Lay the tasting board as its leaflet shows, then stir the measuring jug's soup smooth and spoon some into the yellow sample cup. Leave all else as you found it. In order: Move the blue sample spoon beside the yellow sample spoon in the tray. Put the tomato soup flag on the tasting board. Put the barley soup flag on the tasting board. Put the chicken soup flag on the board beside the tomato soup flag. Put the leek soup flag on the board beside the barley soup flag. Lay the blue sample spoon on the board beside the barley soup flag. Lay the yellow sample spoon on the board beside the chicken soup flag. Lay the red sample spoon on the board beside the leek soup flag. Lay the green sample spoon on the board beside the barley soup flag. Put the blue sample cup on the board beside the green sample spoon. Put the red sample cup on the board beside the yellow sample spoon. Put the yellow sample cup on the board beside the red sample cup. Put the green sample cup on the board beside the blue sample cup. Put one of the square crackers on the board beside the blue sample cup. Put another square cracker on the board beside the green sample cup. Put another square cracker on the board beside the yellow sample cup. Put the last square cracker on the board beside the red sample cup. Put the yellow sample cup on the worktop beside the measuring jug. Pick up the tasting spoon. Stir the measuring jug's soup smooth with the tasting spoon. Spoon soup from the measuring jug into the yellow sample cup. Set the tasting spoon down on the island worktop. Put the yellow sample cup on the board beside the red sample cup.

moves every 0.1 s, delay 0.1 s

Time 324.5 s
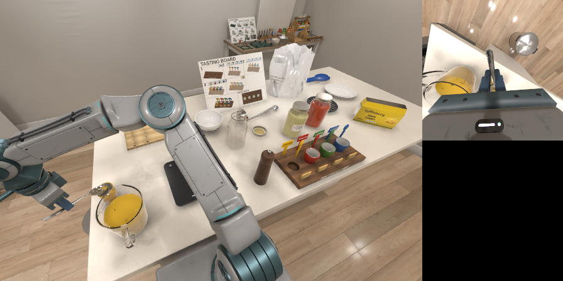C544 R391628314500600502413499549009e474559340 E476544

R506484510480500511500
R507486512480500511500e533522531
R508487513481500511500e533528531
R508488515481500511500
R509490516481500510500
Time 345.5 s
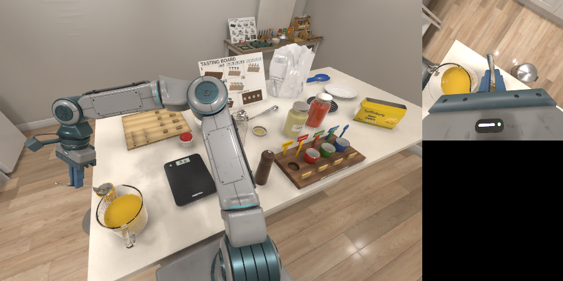C544 R397618325479589459412501547009e497560352 E476544

hold
hold
hold
hold
hold
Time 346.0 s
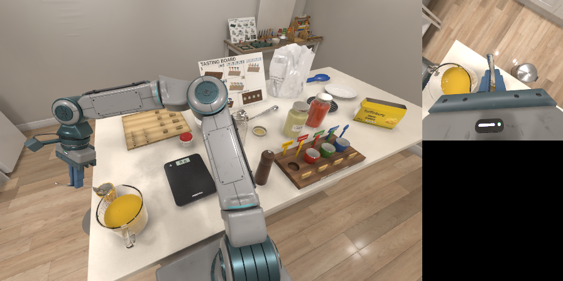C544 R397618325479589459412501547009e497560352 E476544

hold
hold
hold
hold
hold
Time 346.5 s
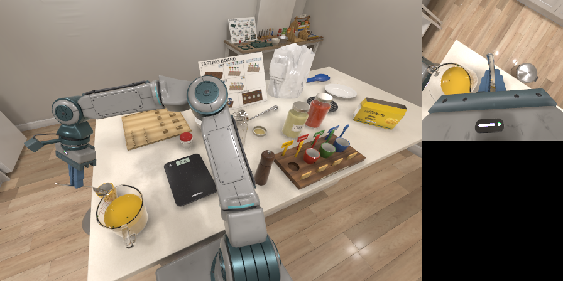C544 R397618325479589459412501547009e497560352 E476544

hold
hold
hold
hold
hold
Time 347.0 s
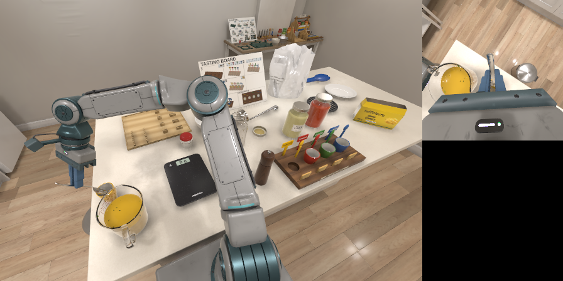C544 R397618325479589459412501547009e497560352 E476544

hold
hold
hold
hold
hold
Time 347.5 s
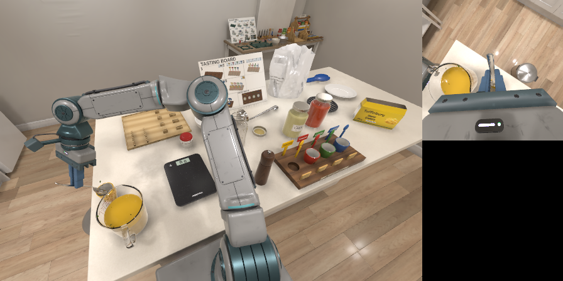C544 R397618325479589459412501547009e497560352 E476544

hold
hold
hold
hold
hold
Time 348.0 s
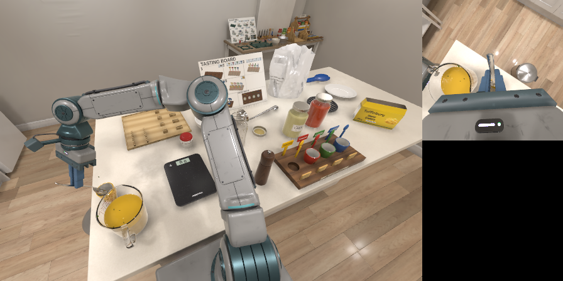C544 R397618325479589459412501547009e497560352 E476544

hold
hold
hold
hold
hold
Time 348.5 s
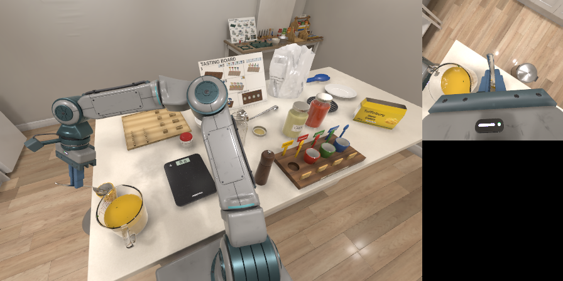C544 R397618325479589459412501547009e497560352 E476544

hold
hold
hold
hold
hold
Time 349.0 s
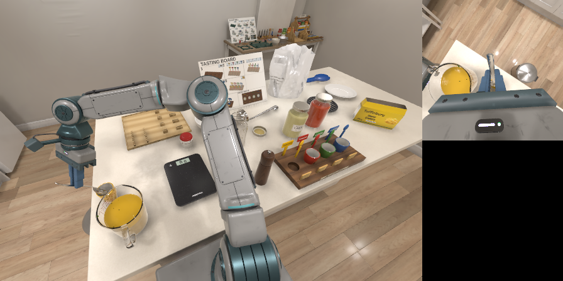C544 R397618325479589459412501547009e497560352 E476544

hold
hold
hold
hold
hold
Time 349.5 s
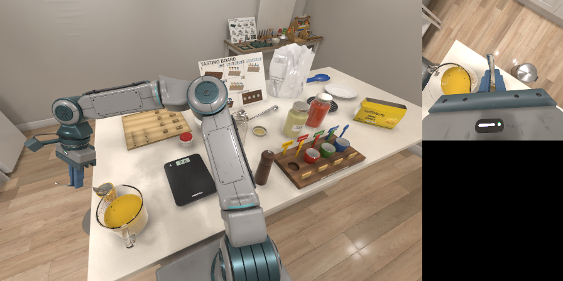C544 R397618325479589459412501547009e497560352 E476544

hold
hold
hold
hold
hold
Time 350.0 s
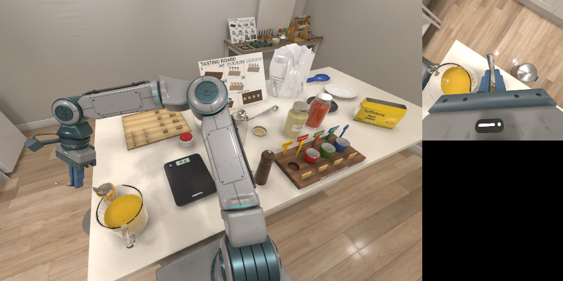C544 R397618325479589459412501547009e497560352 E476544

hold
hold
hold
hold
hold
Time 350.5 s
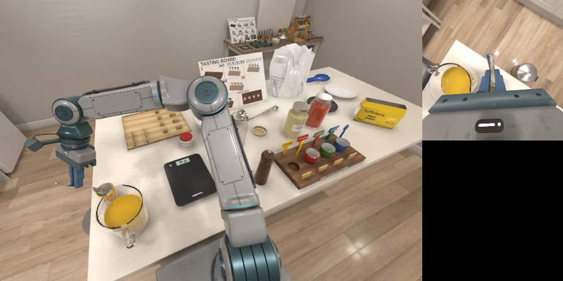C544 R397618325479589459412501547009e497560352 E476544

hold
hold
hold
hold
hold
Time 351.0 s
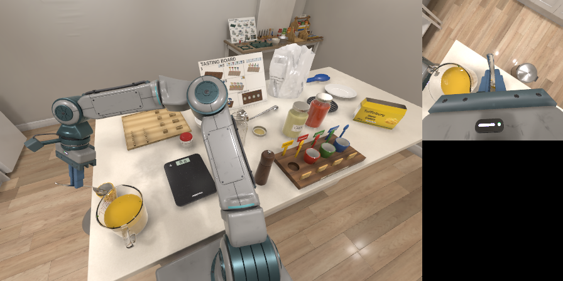C544 R397618325479589459412501547009e497560352 E476544

hold
hold
hold
hold
hold
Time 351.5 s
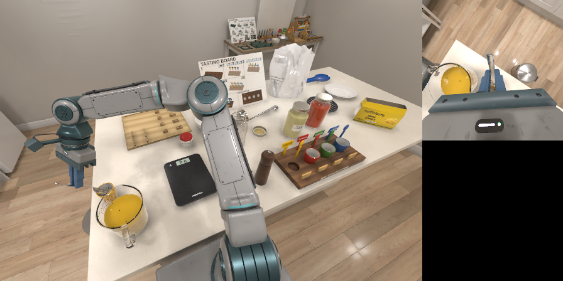C544 R397618325479589459412501547009e497560352 E476544

hold
hold
hold
R499501498505500497500
R498503495510499494500
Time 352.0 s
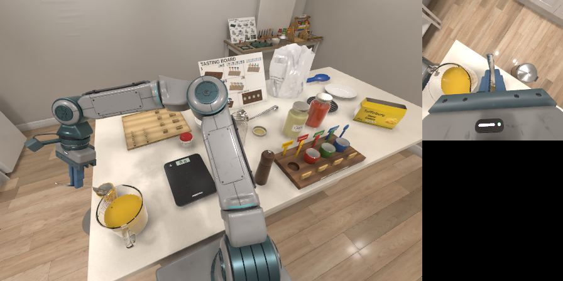C544 R397618325479589459412501547009e497560352 E476544

R496507491515498490500
R494510490519499488500
R493512488522499487500
R493514487524499487500
R493516488524500487500e459497466
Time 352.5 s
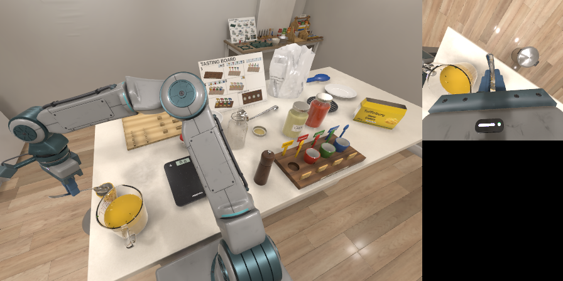C544 R395623320497599486411503546009e483552338 E476544

R494518490524500487500e458504468
R496520493524500487500e459509469
R498519496524500487500
R500515500521501488500
R502509504518503489500
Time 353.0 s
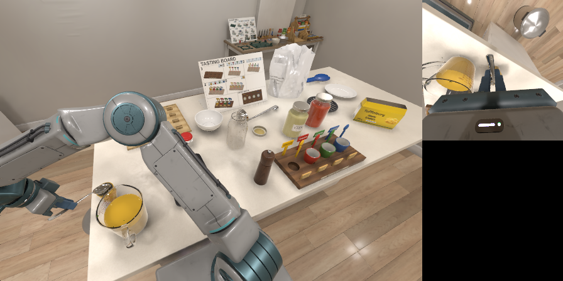C544 R392632315521593531412504548009e461554321 E476544

R507501510513508492500
R510494516508512494500
R514492523503517496500
R515494528501521498500
R516499530501523498500
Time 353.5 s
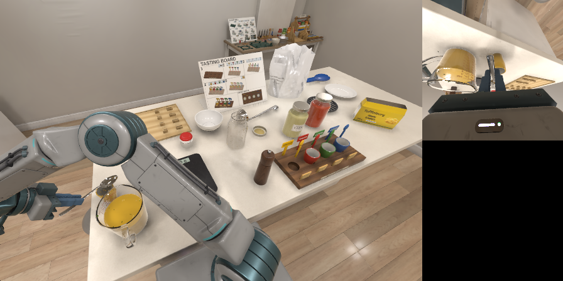C544 R396633322540581543423505563009e454558316 E476544

R517503530501523498500
R517507530500523498500
R517509531501523498500e503515521
R516511530501524498500
R515513529501524498500
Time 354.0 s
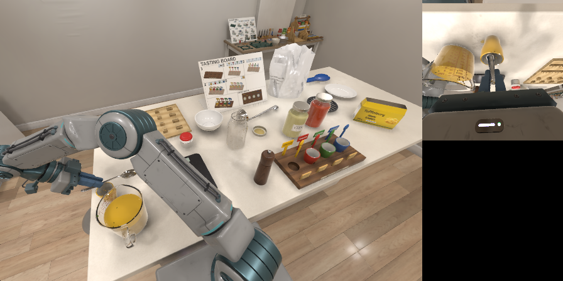C544 R405635339558579522457506590009e455564325 E476544

R514515528501523498500
R514517527501523498500
R513519525501522498500
R511521522501521498500
R509523518501517499500
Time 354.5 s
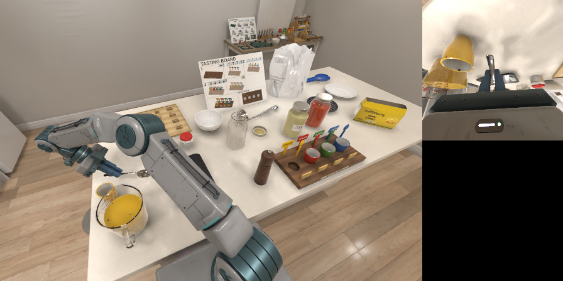C544 R412643354564576495501505600009e456574335 E476544

R507522514501513499500
R505518509501509499500
R502514505501505500500
R501507502
R501502501500501500500
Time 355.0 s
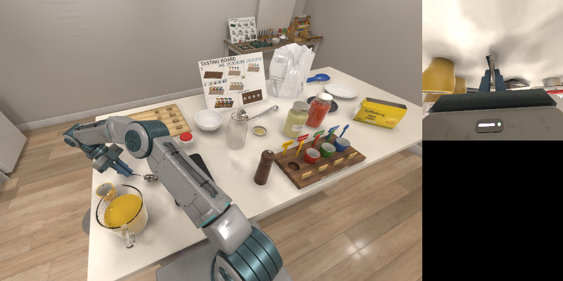C544 R415654360563575482524504597009e456583340 E476544

hold
R500500500
hold
hold
hold
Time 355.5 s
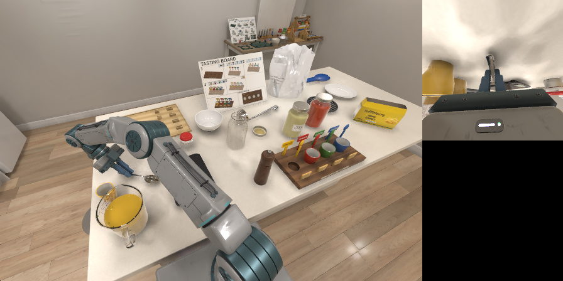C544 R415655361563575481524504597009e456583341 E476544

hold
hold
hold
R500500500
R500501500498500499500
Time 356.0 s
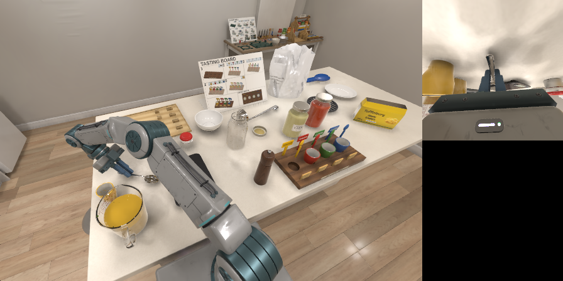C544 R415655361563576481524504597009e456583341 E476544

R499502499497500497500
R499503499497500497500
R499503499498500497500
R500503500
R500503500499500499500
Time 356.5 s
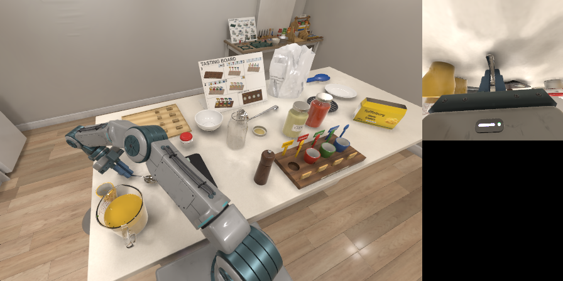C544 R415656361566572478525506597009e454588340 E476544

R501503500
R501504500
R500500500
hold
hold
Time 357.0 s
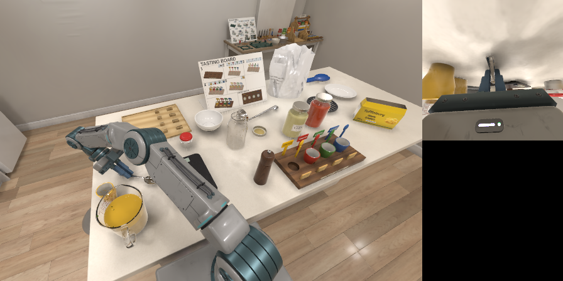C544 R415656361566571478525507597009e453590340 E476544

hold
hold
hold
R501500500500500500511
hold
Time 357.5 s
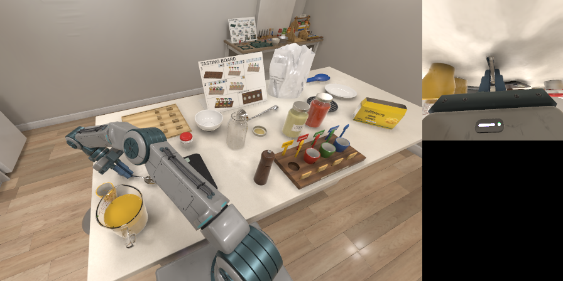C544 R415656361566571478525507597009e453589340 E476544

hold
hold
hold
hold
R500499500
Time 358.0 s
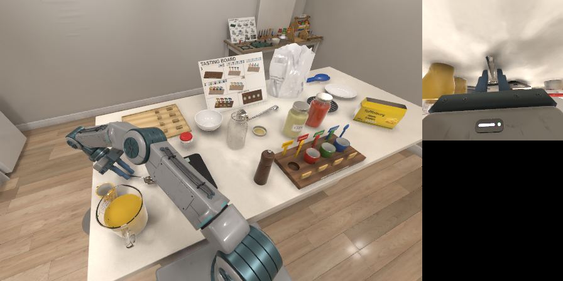C544 R415656361566571478525507597020e453589340 E476544

R500496500
R500491500
R500486500
R500485500
R500490500
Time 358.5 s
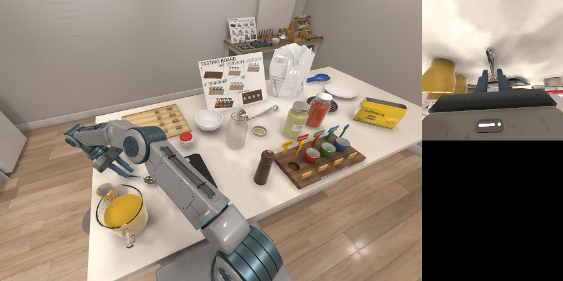C544 R415653361566571478525507597020e454587340 E476544

hold
hold
hold
hold
hold
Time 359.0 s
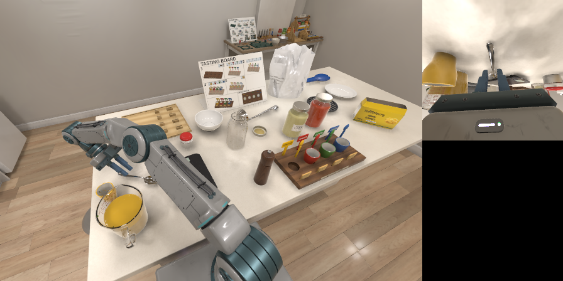C544 R415650361566571478525507597020e454586340 E476544

hold
hold
hold
hold
hold
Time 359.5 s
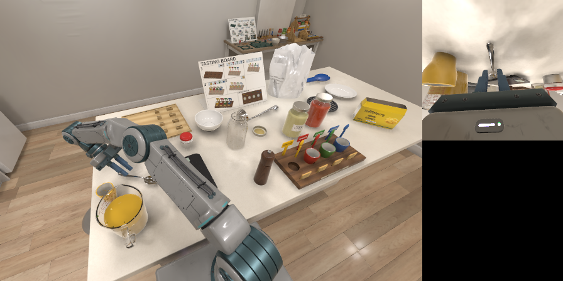C544 R415650361566571478525507597020e454586340 E476544

hold
hold
hold
hold
hold
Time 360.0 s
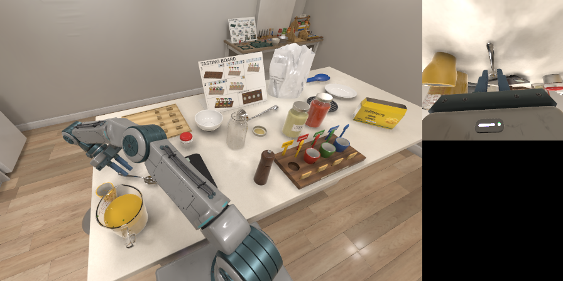C544 R415650361566571478525507597020e454586340 E476544

hold
hold
hold
hold
hold
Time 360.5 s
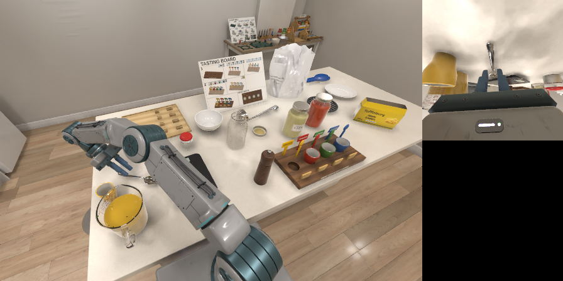C544 R415650361566571478525507597020e454586340 E476544

hold
hold
hold
hold
hold
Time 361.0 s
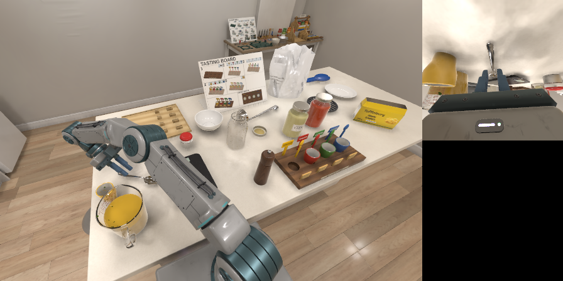C544 R415650361566571478525507597020e454586340 E476544

hold
hold
hold
hold
hold
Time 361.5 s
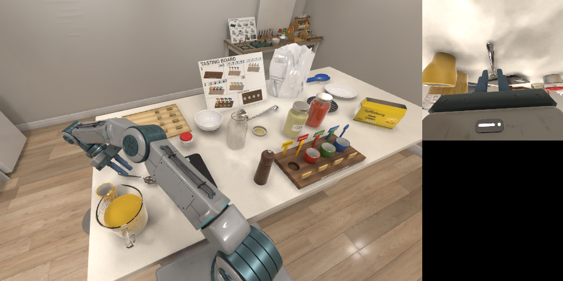C544 R415650361566571478525507597020e454586340 E476544

hold
hold
hold
hold
hold
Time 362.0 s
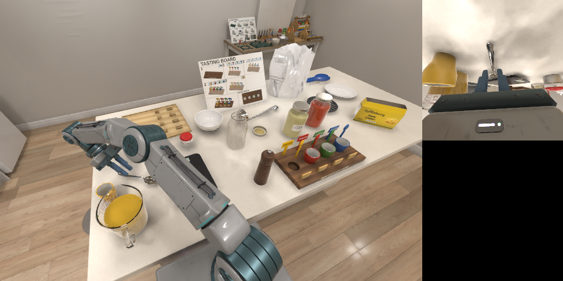C544 R415650361566571478525507597020e454586340 E476544

hold
hold
hold
hold
hold
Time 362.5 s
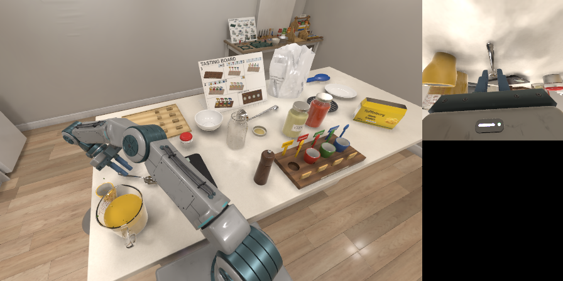C544 R415650361566571478525507597020e454586340 E476544

hold
hold
hold
hold
hold
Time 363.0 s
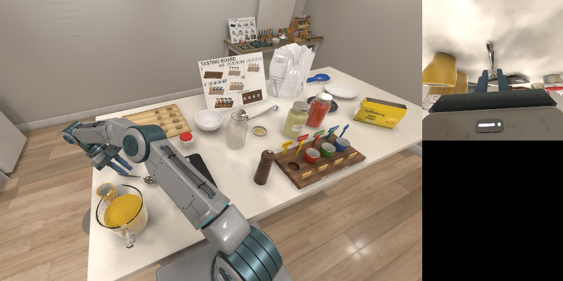C544 R415650361566571478525507597020e454586340 E476544

hold
hold
hold
hold
hold
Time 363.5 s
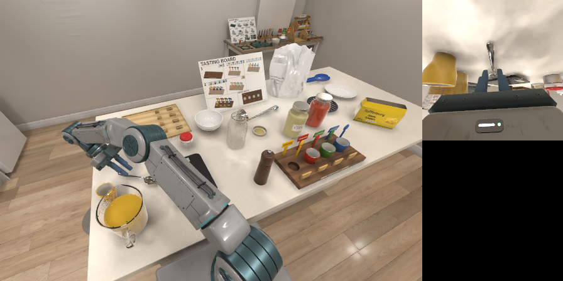C544 R415650361566571478525507597020e454586340 E476544

hold
hold
hold
hold
hold
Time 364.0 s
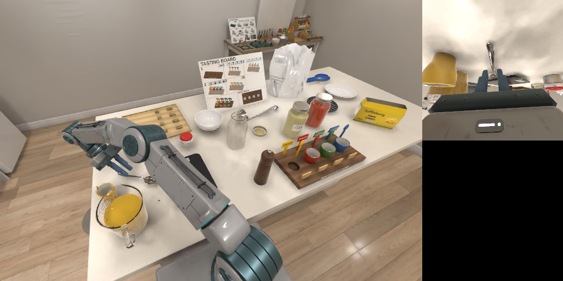C544 R415650361566571478525507597020e454586340 E476544

hold
hold
hold
hold
hold
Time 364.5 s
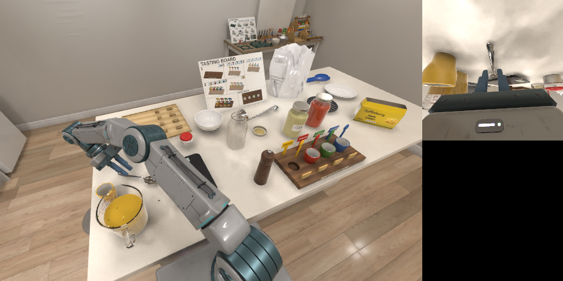C544 R415650361566571478525507597020e454586340 E476544

hold
hold
hold
hold
hold
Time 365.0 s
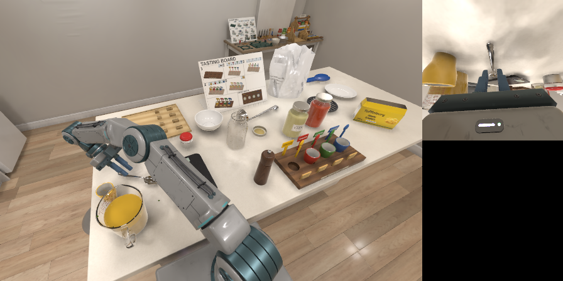C544 R415650361566571478525507597020e454586340 E476544

hold
hold
hold
hold
hold
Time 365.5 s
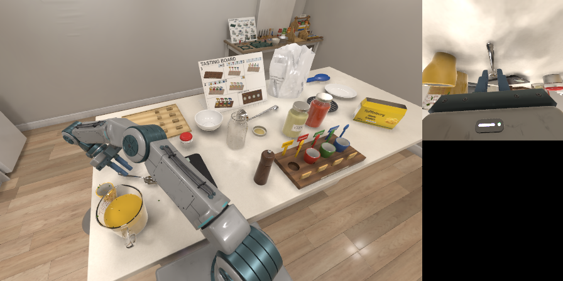C544 R415650361566571478525507597020e454586340 E476544

hold
hold
hold
hold
hold
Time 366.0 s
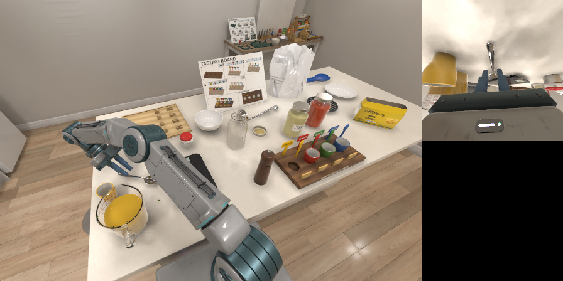C544 R415650361566571478525507597020e454586340 E476544

hold
hold
hold
hold
R502493497503500502500
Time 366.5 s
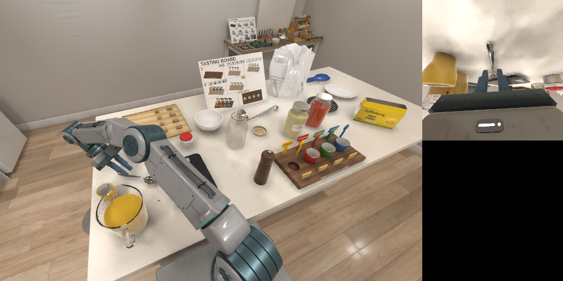C544 R415650361566571478525507597020e454586340 E476544

R503486494505501506540
R504479489508502511540
R504478484511503514540
R502480476513505518500
R498483471513507522500
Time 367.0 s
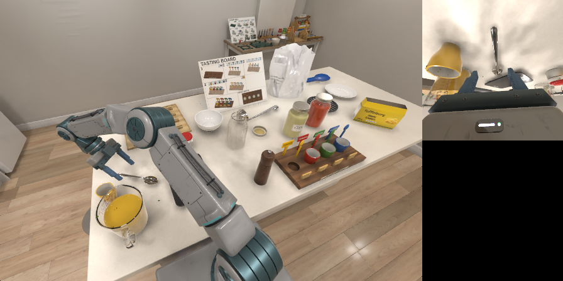C544 R416643356555582485527499596068e463568338 E476544

R491488470511509523500
R483493472509509523500e529464481
R477499476506509522500
R477501481504508519500
R480503487503506514500
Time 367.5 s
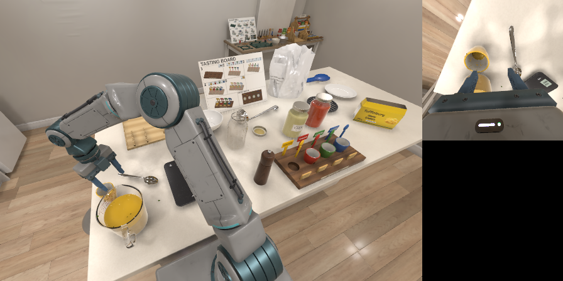C544 R410638341516599498543495590068e480544328 E476544

R484504491502503510500
R491503496
R497501499500501502500
hold
hold
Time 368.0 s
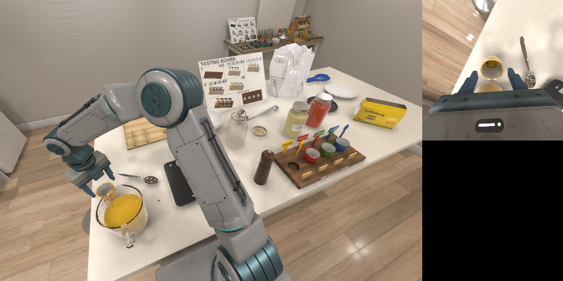C544 R403639336500600500549500587068e481542325 E476544

hold
hold
hold
hold
hold
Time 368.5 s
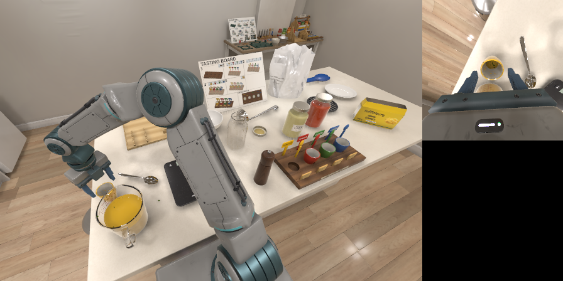C544 R403639336500600500549500587068e482541325 E476544

hold
hold
hold
hold
hold
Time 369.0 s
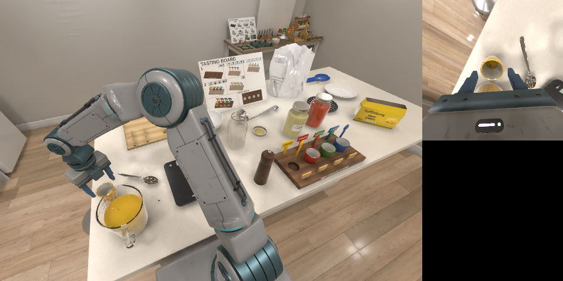C544 R403639336500600500549500587068e482541325 E476544

R500504500
R500510500
R500515500500500499500
R500517499
R500515499
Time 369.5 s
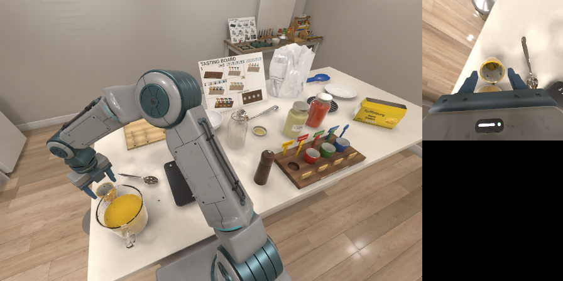C544 R403643336500600500549500587068e480543326 E476544

R500512500
R500506500
R500502500500500500460
R500500500500500500460
R500500500500500500460
